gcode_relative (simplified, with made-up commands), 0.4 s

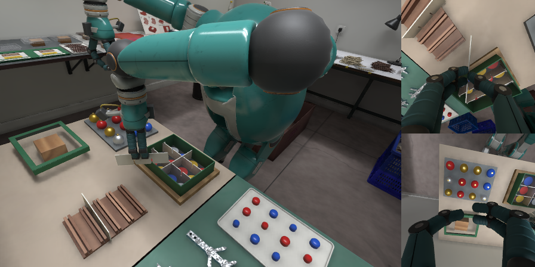R 445 -193 239, 0 0 -100, -41 91 0, 13, tips 0 -15 130, 12 15 130, -12 15 130. L 459 102 116, -3 7 -100, -48 -87 -5, 0, tips 0 7 144, 12 -7 146, -12 -8 146. Base. Camera 601 502 478, -52 -63 -58, -81 58 10

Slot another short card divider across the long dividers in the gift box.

T1 G91 G1 X0.0 Y0.0 Z0.0 A0.0 B0.0 C0.0 S12.9
T2 G91 G1 X-57.3 Y-27.0 Z-1.3 A1.8 B1.9 C24.1 S0.0
